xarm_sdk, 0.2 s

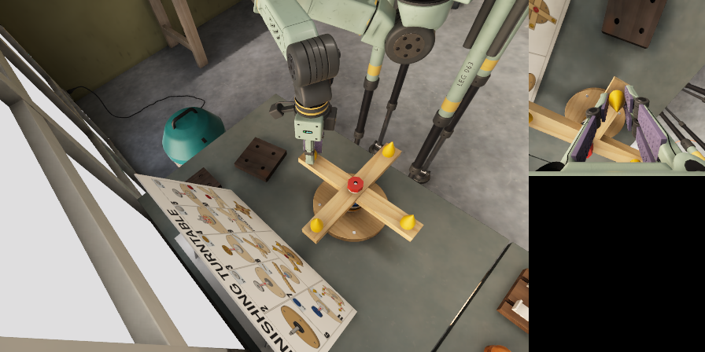R 617 23 122, 0 -1 -100, -85 -52 0, 24. Base. Camera 914 292 661, -27 -47 -84, -73 67 -14
arm.set_servo_cartesian([616.5, 23.1, 121.9, 179.8, -0.3, -58.5])
arm.set_gripper_position(172)
base.move(0.0, 0.0, 0.0)

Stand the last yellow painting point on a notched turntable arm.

arm.set_servo_cartesian([614.3, 22.8, 118.5, 179.8, -0.3, -59.0])
arm.set_gripper_position(118)
base.move(-0.1, 0.0, 0.0)
